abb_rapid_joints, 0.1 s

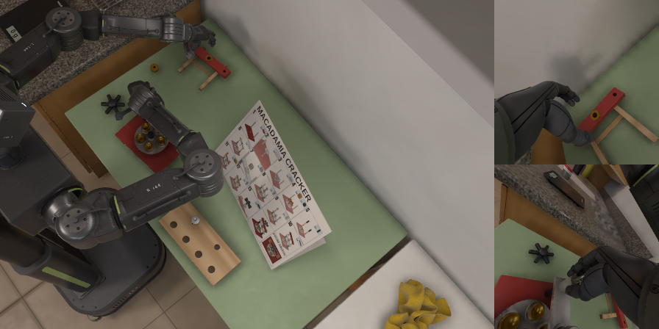R joints 89 22 -106 111 63 -41 33, 417 82 133, 0 1 -100, 36 93 1, 15, tips 11 23 105, 21 48 107, 5 53 105, -8 36 47, -18 35 43. L joints 78 20 -89 60 55 -54 48, 698 108 109, -1 0 -100, -100 5 1, 58, tips 12 -4 105, 20 -75 105, 6 -75 106, -8 -34 55, -18 -33 50. Torso joints 740. Base. Camera 155 -612 1550, 25 21 -94, 74 -67 4
T_ROB_R: MoveAbsJ [89.2,21.6,-106.1,111.4,63.2,-41.1,33.1], vmax, fine, tool0;
T_ROB_R: g_MoveTo 14.9;
T_ROB_R: Set_thumb [11.3,22.8,105.0];
T_ROB_R: Set_index [21.5,47.9,106.7];
T_ROB_R: Set_middle [5.0,52.6,105.5];
T_ROB_R: Set_ring [-8.5,35.6,47.4];
T_ROB_R: Set_little [-18.2,34.7,43.3];
T_ROB_L: MoveAbsJ [77.7,20.1,-89.2,59.7,55.2,-53.6,47.7], vmax, fine, tool0;
T_ROB_L: g_MoveTo 57.9;
T_ROB_L: Set_thumb [12.4,-4.2,104.6];
T_ROB_L: Set_index [19.9,-74.7,105.4];
T_ROB_L: Set_middle [5.6,-74.8,105.6];
T_ROB_L: Set_ring [-8.5,-33.8,55.4];
T_ROB_L: Set_little [-18.2,-32.6,50.0];
Set_torso [740.2];
Set_base [0.0,0.0,0.0];

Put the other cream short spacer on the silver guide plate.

T_ROB_R: MoveAbsJ [92.9,23.3,-106.1,115.4,65.8,-41.4,33.5], vmax, fine, tool0;
T_ROB_R: g_MoveTo 22.6;
T_ROB_R: Set_thumb [11.8,18.2,105.0];
T_ROB_R: Set_index [21.0,55.4,106.7];
T_ROB_R: Set_middle [5.0,58.1,105.5];
T_ROB_R: Set_ring [-8.6,35.8,47.2];
T_ROB_R: Set_little [-17.8,34.7,43.3];
T_ROB_L: MoveAbsJ [75.2,12.4,-91.0,45.6,53.1,-50.3,52.3], vmax, fine, tool0;
T_ROB_L: g_MoveTo 58.1;
T_ROB_L: Set_thumb [12.7,-3.6,104.6];
T_ROB_L: Set_index [19.9,-74.9,105.4];
T_ROB_L: Set_middle [5.7,-75.0,105.6];
T_ROB_L: Set_little [-17.9,-32.9,49.3];
Set_base [0.1,0.0,0.0];
